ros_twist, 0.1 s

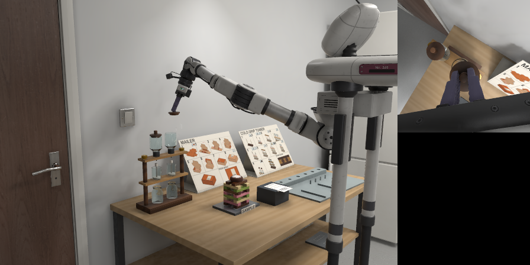R 902 218 1238, 29 28 -92, 70 -71 0, 15. Base. Camera -399 1370 1419, 69 -70 -17, -71 -70 -1

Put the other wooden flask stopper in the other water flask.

twist: {linear: {x: 0.001, y: 0.006, z: -0.007}, angular: {x: 0.00, y: 0.00, z: 0.00}}
gripper: {position: 0.000}
cmd_vel: {linear: {x: 0.000, y: 0.000}, angular: {z: 0.00}}
